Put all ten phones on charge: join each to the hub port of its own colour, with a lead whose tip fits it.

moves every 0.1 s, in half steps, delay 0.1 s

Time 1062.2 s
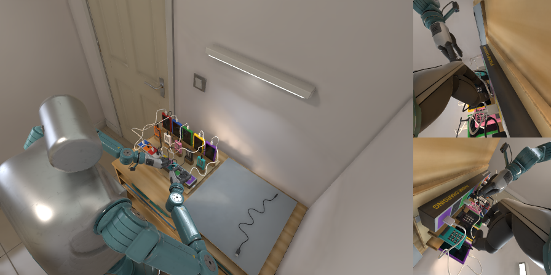C545 R497725416561523576422500562011t518528606i518566608m506543574e517704299 L470741441560547565422518560001t510464623i516440626m506455563e359696450

hold
L494512501493500496500
L493512503489500491500
L493512503491500492500
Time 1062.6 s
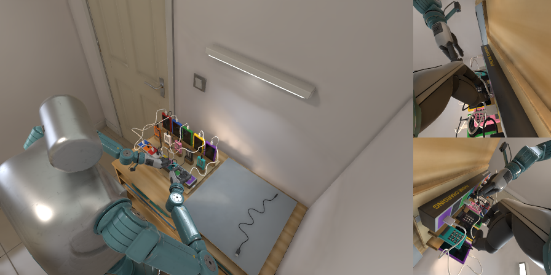C545 R497725416561523576422500562011t518528606i518566608m506543574e517704299 L469741441562546563423522559001t509463623i516440626m506455563e358697449

L493514503494500494500
hold
L494512501497498501500
hold
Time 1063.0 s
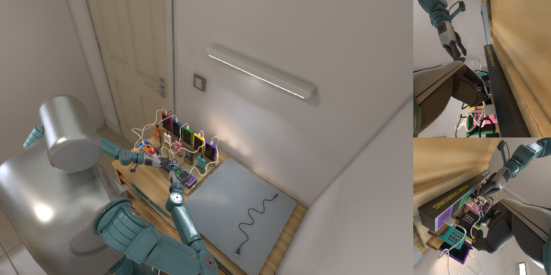C545 R497725415561523576422500562011t518528606i518566608m506543574e517704299 L469741441564545562424528559000t508463623i516440626m506455563e355700446

hold
L496510502497500498500e497502498
L496512502493500496500
L496512502493500496500
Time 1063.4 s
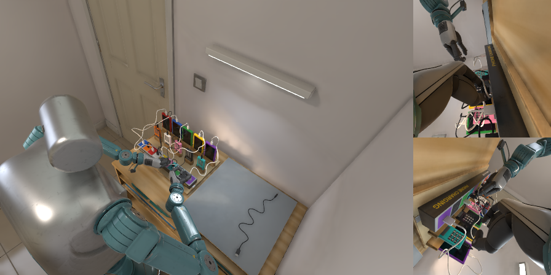C545 R497725416561523576422500562011t518528606i518566608m506543574e517704299 L469741441565545561424530558000t508463623i516440626m506455563e355700446

L494512501495500497500
hold
hold
hold
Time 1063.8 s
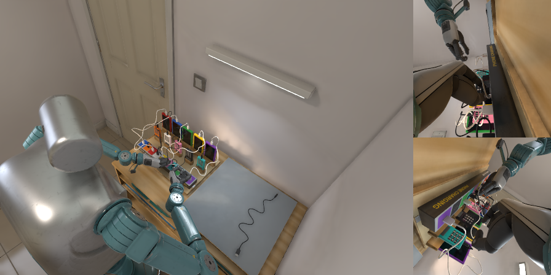C545 R497725416561523576422500562011t518528606i518566608m506543574e517704299 L469741441566544560425534557000t508462623i516440626m506455563e353701445

L497506501t510476490i506530486m500500501
L500502500t509489496i503517493m500502503
Lt507504500i500500498m500500506
L500502500501500503500t507509501i500494499m500501506
L499496497508500510500t507509502i499494500
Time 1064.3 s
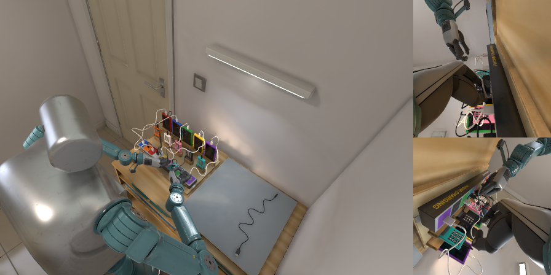C545 R497725416561523576422500562011t518528606i518566608m506543574e517704299 L469741441566545560425534557002t509465623i516440626m506456566e354701445

L501486498515502517500t504507501i499495500m500500502
L501484498519502522500t501502500i500498500m500500502
L501486498519502525500m500500502
L501486496519502525500t499499500i500501500m500500502
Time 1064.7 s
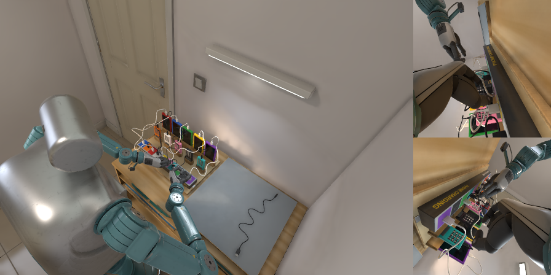C545 R497725416561523576422500562011t518528606i518566608m506543574e517704299 L469739441562546564423520560014t516473624i515433625m506456570e357695450

L501486496519502522500m500500502
L501490496512502515500m500500502
L501496498m500500502
hold
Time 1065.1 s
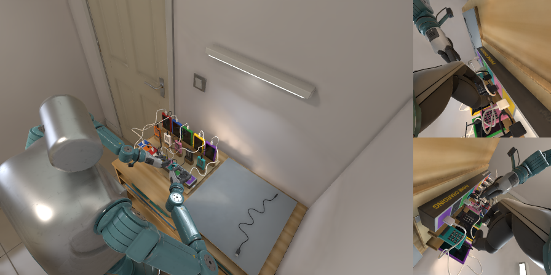C545 R497725416561523576422500562011t518528606i518566608m506543574e517704299 L469736440556547569422501563012t515473624i515434625m507457573e363688455

hold
hold
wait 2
L499500502496500495500t500495500i500504500
L499502502494500491500
